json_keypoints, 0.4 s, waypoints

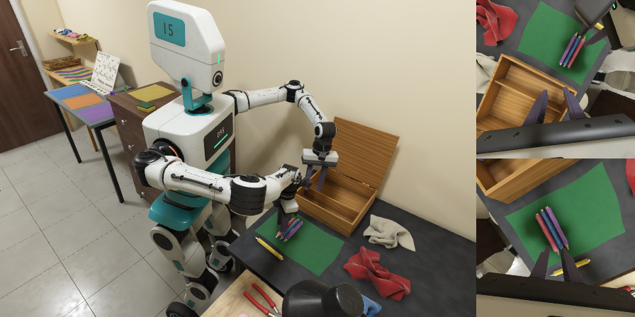R 396 16 57, 0 0 -100, 59 -81 0, 29. L 467 195 142, 0 -9 -100, -95 -32 3, 40. Base. Camera 543 -703 883, -35 74 -58, 91 42 0
{"right": {"points": [396.7, 15.9, 177.0, 381.9, 35.4, 57.1, 410.7, -4.0, 57.0]}, "left": {"points": [467.1, 205.0, 261.6, 438.1, 185.1, 143.0, 495.1, 204.2, 141.1]}, "base": [0.0, 0.0, 0.000]}

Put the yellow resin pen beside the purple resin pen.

{"right": {"points": [387.0, -25.2, 176.8, 381.5, -0.8, 56.6, 391.1, -51.7, 57.0]}, "left": {"points": [467.0, 204.9, 261.4, 438.0, 185.0, 142.8, 495.0, 204.2, 140.9]}, "base": [0.0, -0.1, 0.000]}
